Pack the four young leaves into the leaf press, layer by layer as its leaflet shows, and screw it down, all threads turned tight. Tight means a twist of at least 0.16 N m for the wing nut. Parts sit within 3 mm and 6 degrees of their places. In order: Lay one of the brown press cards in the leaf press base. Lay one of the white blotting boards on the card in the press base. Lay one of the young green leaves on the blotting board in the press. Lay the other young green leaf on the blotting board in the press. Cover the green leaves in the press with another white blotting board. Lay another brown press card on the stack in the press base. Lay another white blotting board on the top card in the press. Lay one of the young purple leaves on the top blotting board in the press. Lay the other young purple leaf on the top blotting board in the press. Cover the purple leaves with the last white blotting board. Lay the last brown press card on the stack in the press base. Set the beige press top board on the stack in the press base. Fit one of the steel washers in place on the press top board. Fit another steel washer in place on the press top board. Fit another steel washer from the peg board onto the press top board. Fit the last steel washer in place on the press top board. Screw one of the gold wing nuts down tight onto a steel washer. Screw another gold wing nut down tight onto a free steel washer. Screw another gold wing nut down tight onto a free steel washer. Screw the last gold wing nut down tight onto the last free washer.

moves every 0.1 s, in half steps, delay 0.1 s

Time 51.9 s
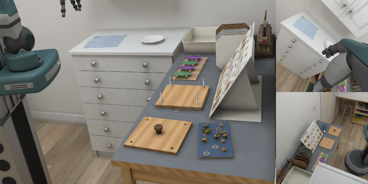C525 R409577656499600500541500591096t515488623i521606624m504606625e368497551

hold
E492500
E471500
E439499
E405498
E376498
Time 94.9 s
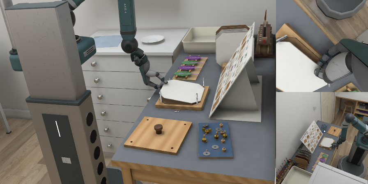C525 R510660601588541477463591520002t516539622i520555624m505557624e472523612

R478488509502500516500
R478478507503498522500
R484460506503498526500t500497501i500502501m500502501
R490444504503500528500t499496501i501503501
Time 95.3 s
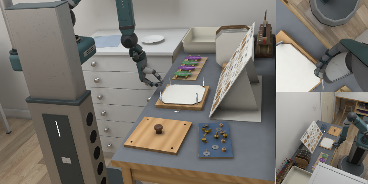C525 R505657603583552478452585521002t516539622i520555624m505557624e468518613

R494434502503500528500t499495502i501504501m499503501
R496438502503500528500
R498460502503500518500
R500484500500500508500t500499500
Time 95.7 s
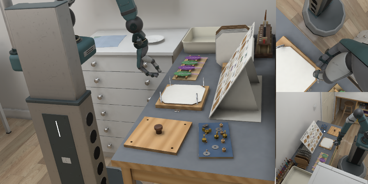C525 R503645604571567480437574523010t515534624i521560625m504560625e454507615

hold
hold
B501500500
B509500500
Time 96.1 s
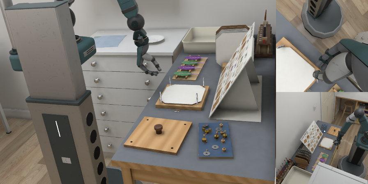C525 R503644604570569480435573523011t515534624i521560625m504560625e452506615

B523500500
B539500500
B550500500
B557500500
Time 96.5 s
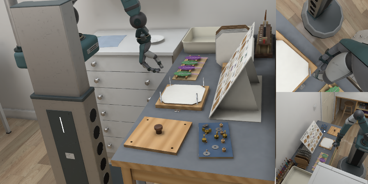C525 R507644615570568480435573523011t515534624i521560625m504560625e455506623

B557500501
B551500501
B540500500
B525500500
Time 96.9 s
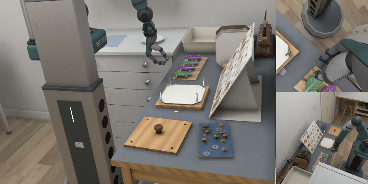C525 R514644636570568480435573523011t515534624i521560625m504560625e463506645

hold
hold
hold
hold
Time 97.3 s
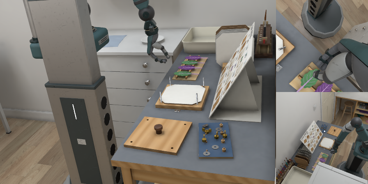C525 R515644639570568480435573523011t515534624i521560625m504560625e465506651

hold
hold
hold
hold
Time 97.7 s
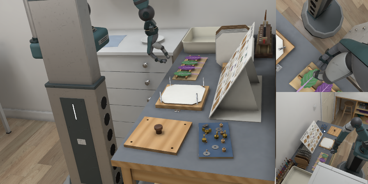C525 R515644639570568480435573523011t515534624i521560625m504560625e465506651

hold
R528500505503498528500t500490500i500510500m500510500
R554500512506496558500t500478500i500522500m500520500
R573500518506496572500t500468500i500532500m500532500
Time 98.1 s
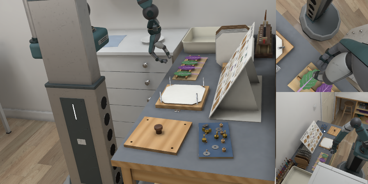C525 R518644640561577482427564523021t515529624i521565625m504565625e467507651

R573502518506496572500t500468500i500532500m500536500
R570502516504496572500t501477499i500523499m500527499
R566510516504496570500t500485498m500514499
R550534513501498550500i500506499
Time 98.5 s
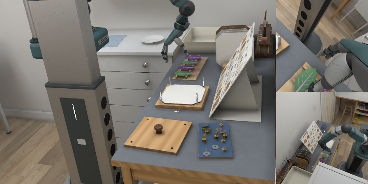C525 R531645644516598487404519522095t515493624i521602625m504604625e485524652

R528554509501498528500
R508540504500500512500
R502516502
hold
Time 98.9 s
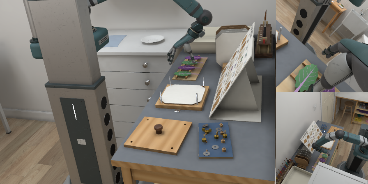C525 R536653645496599487402499522096t515488623i521604625m504606625e498545653

hold
R500538500502498500500
R500574498502498502500
R500574498
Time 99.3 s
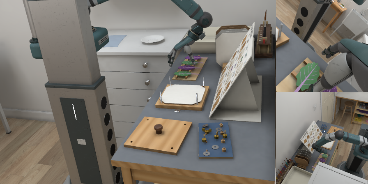C525 R536658645496599488402499521096t515488623i521604625m504606625e499547653

R500546500
R498520500
hold
hold
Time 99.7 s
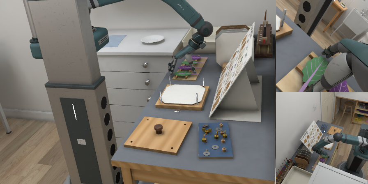C525 R536667645496599488402498521096t515488623i521604625m504606625e501556652

Rt500504501i500495500m500494500
hold
Rt500506501i500497500m500494500
hold
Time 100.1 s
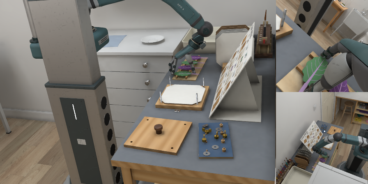C525 R536667645496599488402498521094t515491624i521598627m504602625e501556652

Rt500503500
Ri500504498
Rt500502500i500507498m500498500
hold
Rt500505500i500498498m500495500
Rt500503501i500504499m500499501
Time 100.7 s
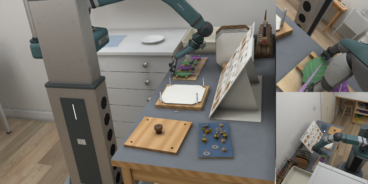C525 R536667645496599488402498521087t515496624i521598627m504598625e501556652

Rt500503500i500503499m500499500
Rt500503500i500503500m500498500
hold
hold
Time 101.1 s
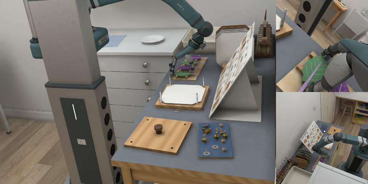C525 R536667645496599488402498521084t515500625i521601626m504596625e501556652

hold
R500490500
R500476500
R500448500
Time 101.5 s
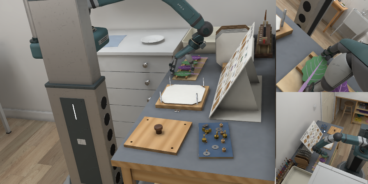C525 R536666645496599488402498521083t515500624i521600626m504596625e501555652

R500422500
R500408500
R500408502498504498500
R504424506486516492500
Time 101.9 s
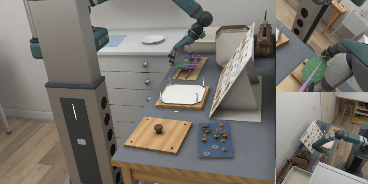C525 R536652645496599488402499521083t515500624i521600626m504596625e498545652

R508442512473532483500
R510466516467544477500
R512482516465552473500
R514494514467558471500
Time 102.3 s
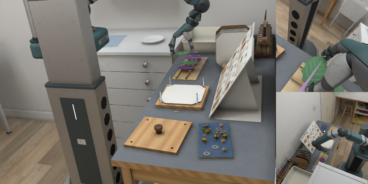C525 R538639647503596472409514538083t515500624i521600626m504596625e492533655

R516494514471560471500
R516494514475562471500
R516494514479562471500
R516494512483564470500
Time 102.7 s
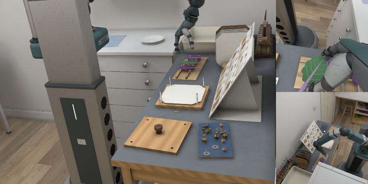C525 R541638649505586450437542566083t515500624i521600626m504596625e488528657

R516492510485566470500
R516492510489566470500
R516496510493566470500
R516500508497566470500
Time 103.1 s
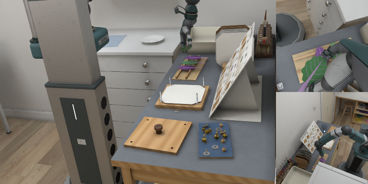C525 R544636651498580440477558578083t515500624i521600626m504596625e485523658

R516506508499566472500
R516510508503566472500
R516514510507566472500
R516516508509566472500
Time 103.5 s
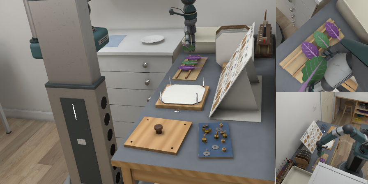C525 R547637653484581444533558575083t515500624i521600626m504596625e482520658

R516516508513566472500
R514518508517566471500
R512518508519564471500
R512518506521564473500
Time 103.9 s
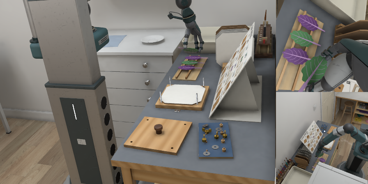C525 R550641655478589461575541553083t515500624i521600626m504596625e481518657

R512518506525562473500
R510518506527562471500
R510518506531560471500t499502500
R508514506533558471500
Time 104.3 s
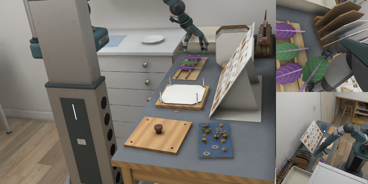C525 R553645657485598486597518518083t515500624i521600626m504596625e480518656

R508512504533552473500
R504506502524534483500
hold
hold
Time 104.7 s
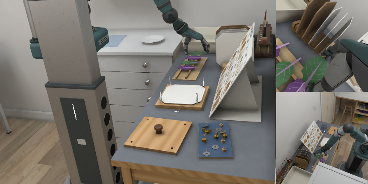C525 R555648659501599511599500485083t515500624i521600626m504596625e481519655

hold
B498500500
B490500500
B479500500
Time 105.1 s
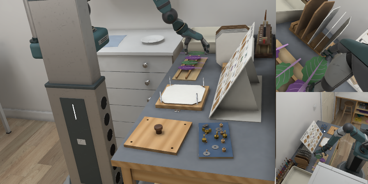C525 R555648659502599511599500484083t515500624i521600626m504596625e481519655

B467500500
B457500500
B448500500
B441500500
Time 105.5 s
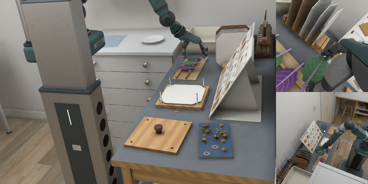C525 R550648645502599511599500484083t515500624i521600626m504596625e477519643

B435500500
R500500498 B432500500
B430500500
Rt501501501 B430500500
